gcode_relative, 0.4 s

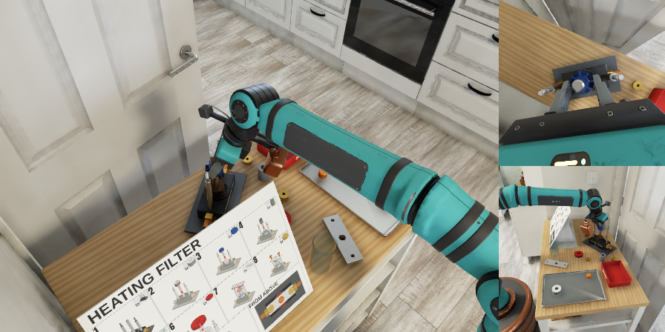R 775 288 154, 26 34 -90, 79 -61 0, 42. Camera 154 507 893, 59 -30 -75, -45 -89 0

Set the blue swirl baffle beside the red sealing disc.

G91 G1 X-2.0 Y-5.3 Z65.8 A0.0 B0.0 C0.0 S30.4
